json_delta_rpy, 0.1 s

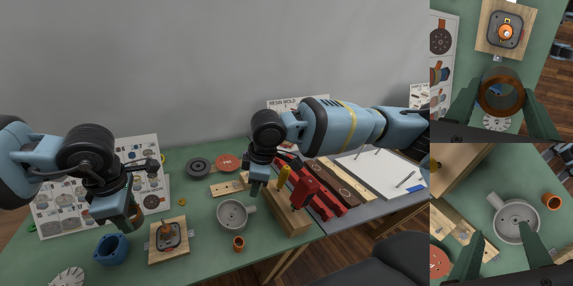R 421 -223 180, 0 -2 -100, -87 50 -1, 44. L 412 123 199, -1 1 -100, -100 0 1, 52. Base. Head -16 36. Camera 167 -24 567, 77 -22 -59, -28 -96 0

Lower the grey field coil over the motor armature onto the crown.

{"left": {"position": {"x": 2.3, "y": -17.0, "z": -3.4}, "grip": 0.35}}
